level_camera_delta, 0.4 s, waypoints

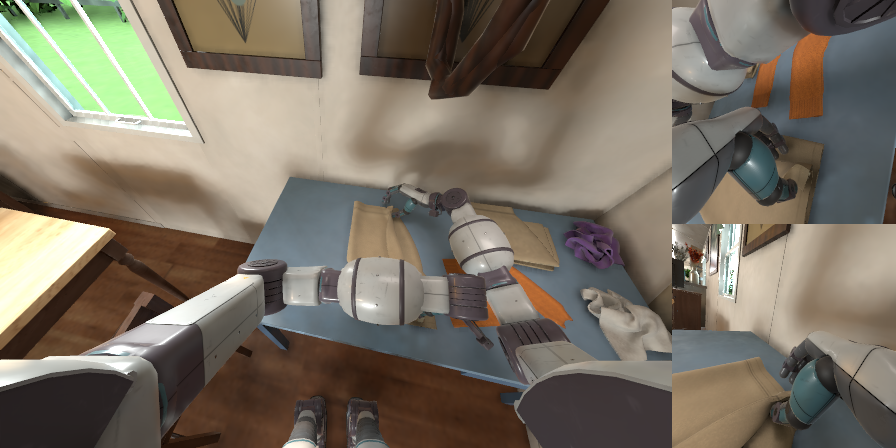R 229 695 631, -52 85 11, -44 -37 82, 46, tips 21 25 154, 30 91 154, 6 91 154. L 265 693 223, -39 92 -1, -69 -30 -66, 45, tips 21 -25 153, 30 -91 155, 6 -91 154. Base. Head 0 52. Camera 1541, 0 79 61, 100 0 0

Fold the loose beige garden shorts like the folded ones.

R551484486495505491500t500500500i500501500m500500500 L539483482503501489499t500500500i500500500m500500500 B500500500 E501500
